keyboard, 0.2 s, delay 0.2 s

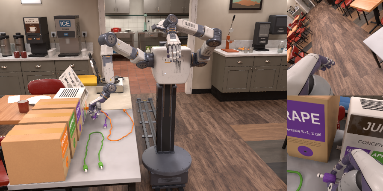R -329 666 1490, 1 86 -51, -100 4 4, 7, tips 16 30 124, 18 59 126, 7 44 63, -10 42 56, -22 41 51. L 154 265 1421, 0 100 0, -9 0 100, 96, tips 15 12 123, 21 -106 124, 4 -106 125, -13 -107 122, -28 -104 102. Base. Camera 739, 0 33 94, 100 0 0

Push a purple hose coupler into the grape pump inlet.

R> f1 w6 k1 e8 l1 x7
